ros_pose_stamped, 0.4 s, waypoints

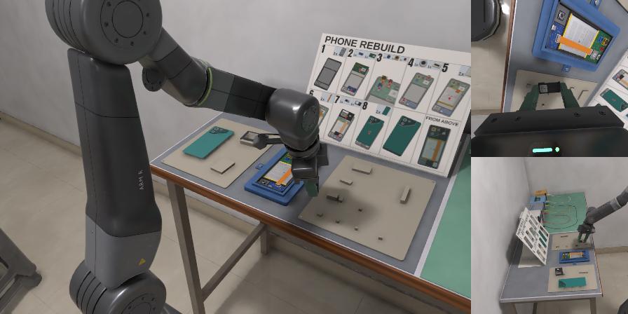R 503 -136 64, 35 -6 -93, 86 40 30, 43. Base. Camera -126 -405 602, 65 50 -57, 58 -82 -6
pose: {position: {x: 0.5031, y: -0.1361, z: 0.0639}, orientation: {x: 0.542, y: 0.821, z: 0.075, w: 0.166}}
gripper: {position: 0.0434}
base: {forward: 0.0000, left: 0.0000, turn_left: 0.000}

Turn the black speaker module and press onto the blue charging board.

pose: {position: {x: 0.5006, y: -0.0985, z: 0.0578}, orientation: {x: 0.349, y: 0.928, z: 0.038, w: 0.126}}
gripper: {position: 0.0392}
base: {forward: 0.0000, left: -0.0001, turn_left: 0.000}
